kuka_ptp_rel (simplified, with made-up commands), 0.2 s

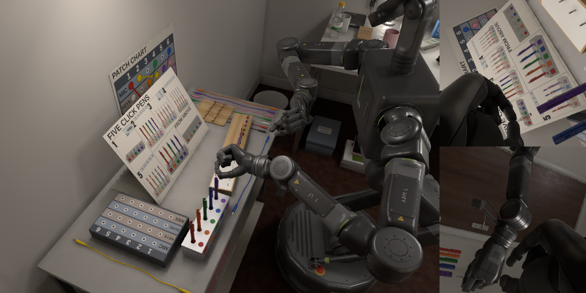R joints 81 28 -89 133 -8 -35 13, 371 133 1014, 80 56 -22, -49 82 28, 4, tips 15 33 124, 16 61 125, 6 43 75, -10 40 66, -21 39 60. L joints 58 75 -58 125 29 -30 -26, 546 281 966, 90 27 -33, -26 96 6, 0, tips 18 -38 107, 19 -53 108, 6 -44 69, -10 -41 61, -21 -40 55. Torso joints 227. Base. Camera 441 916 1695, 10 -71 -70, -99 -14 0

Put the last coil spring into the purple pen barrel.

R: GRIP(4.3)
L: PTP_REL {A1 -1.08, A2 -0.07, A3 0.11, A4 -0.24, A5 -1.41, A6 0.58, A7 0.77}
